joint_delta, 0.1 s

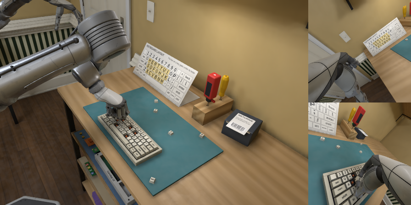R joints 109 42 -114 110 -103 83 -37, 548 -161 52, 2 -4 -100, 58 -81 5, 4, tips 17 36 122, 19 65 123, 7 47 78, -11 44 69. L joints 55 74 -19 130 75 -100 59, 567 323 294, 0 0 -100, -100 0 0, 104, tips 9 10 133, 25 -112 135, 7 -113 135, -11 -113 131. Torso joints 712. Base. Camera 195 -836 675, 51 63 -58, 80 -60 5

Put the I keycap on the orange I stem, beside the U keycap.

R511606460588348385353498t500501500i500499500m500500501r500500500 L499500499501499500500500 T501 B500500500
